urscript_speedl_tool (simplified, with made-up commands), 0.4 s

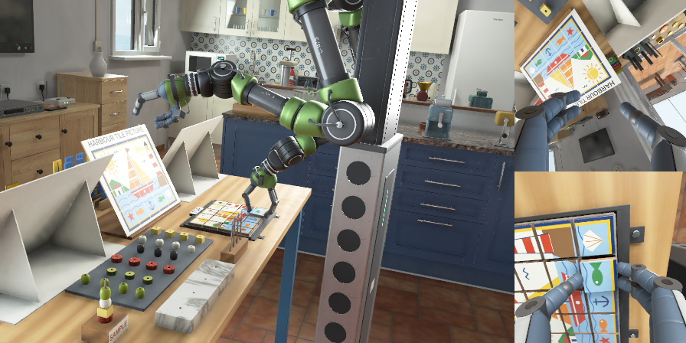R 54 557 1564, -6 100 0, 96 6 -28, 45, tips 0 -32 145, 12 30 146, -12 30 146. L -274 221 1302, -67 66 35, -71 -42 -57, 53, tips 0 36 145, 12 -35 147, -12 -34 146. Base. Camera 588, 2 26 97, 100 -9 0

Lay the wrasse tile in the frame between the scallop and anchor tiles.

right: speedl(in_tool([0.000, 0.000, 0.000, 0.00, 0.00, 0.00]), a=5)
right: rq_move(153)
right: set_thumb([0.000, -0.016, 0.000])
right: set_index([0.000, 0.014, 0.001])
right: set_middle([0.000, 0.014, 0.001])
left: speedl(in_tool([0.000, 0.000, 0.000, 0.00, 0.00, 0.00]), a=5)
left: rq_move(146)
left: set_thumb([0.000, 0.000, 0.000])
left: set_index([0.000, 0.000, 0.000])
left: set_middle([0.000, 0.000, 0.000])
set_base([0.000, 0.000, 0.000])
